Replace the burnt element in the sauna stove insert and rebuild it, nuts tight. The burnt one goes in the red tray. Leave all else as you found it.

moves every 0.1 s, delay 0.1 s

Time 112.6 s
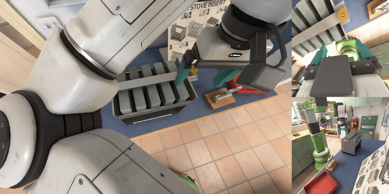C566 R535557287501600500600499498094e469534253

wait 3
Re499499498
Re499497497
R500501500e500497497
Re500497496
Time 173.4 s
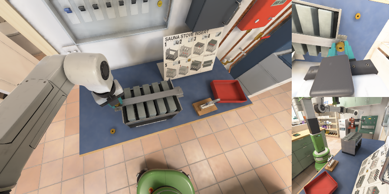C566 R467606288500600500422500437027e456532208

R499499500501441500500e500502498
R499499500501441500500
R499499500500441500500
R500499500500441500500e500503498
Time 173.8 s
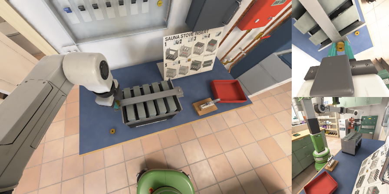C566 R467605288501600500497500400027e456533208

R500499500500441501500
R500499500500440501500
R499499499501440500500e501506498
R499499499500441500500
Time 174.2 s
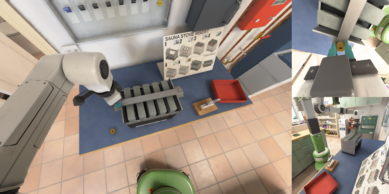C566 R467605288500600500576500435027e456535207

R499499499500441501500e501506500
R500499499500441501500e501506500
R500499499500441501500
R500499499500441501500e501506500
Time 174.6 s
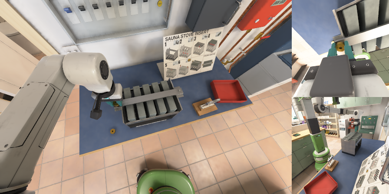C566 R467605288500600500599499517027e457538207

R500499499500440501500
R500499500500440501500e501505501
R500499500500441501500
R500499500500441501500e501506500
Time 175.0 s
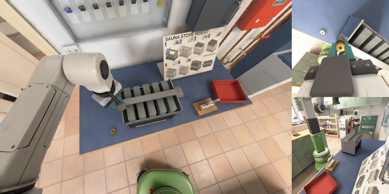C566 R467605288500600500549500587027e457541207

R500499500500441501500
R500499500500441501500e502509500
R500499500500441501500
R500499500500442500500e502509500
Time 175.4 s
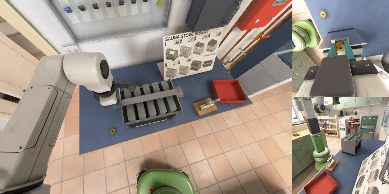C566 R467605288500600500464500593027e458545207

R500499500500450500500
R500499500500461501510
R500499500501474500500
R500499500501484500500
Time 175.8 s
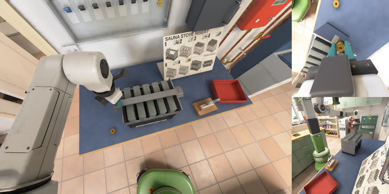C566 R467605288500600500414500551027e459549207

R500499500500492500500
hold
hold
hold
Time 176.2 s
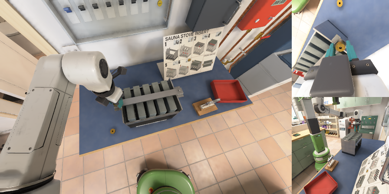C566 R467605288501600500409501542037e460550207

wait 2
R501500500500516500500e498493499
R501500500500533500500
R500500500500547500500
R500500500500555500500e497489500
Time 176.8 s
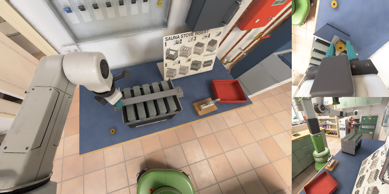C566 R467605288500600500427500569037e459548207

R500499500500558500500
R500499500500559499500e497487499
R500500500500559499500
R500500500500559500500
